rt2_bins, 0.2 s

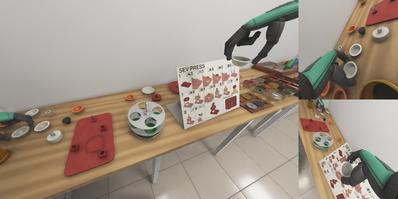R 485 -302 335, 1 0 -100, 58 82 1, 53, tips 15 12 124, 24 79 126, 6 80 125, -10 40 62, -22 40 56. L 412 607 25, 1 0 -100, -90 43 -1, 65, tips 15 -7 124, 24 -87 125, 6 -87 125, -10 -40 66, -22 -39 60. Base. Head 0 32. Camera 149 0 437, 77 0 -64, 0 -100 0

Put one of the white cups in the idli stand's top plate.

0 128 128 128 128 128 128 153 128 128 128 128 128 128 128 128 128 128 128 128 128 128 128 128 128 128 128 128 124 115 128 121 128 128 134 128 128 134 128 128 128 128 128 128 128 128 128 128 128 128
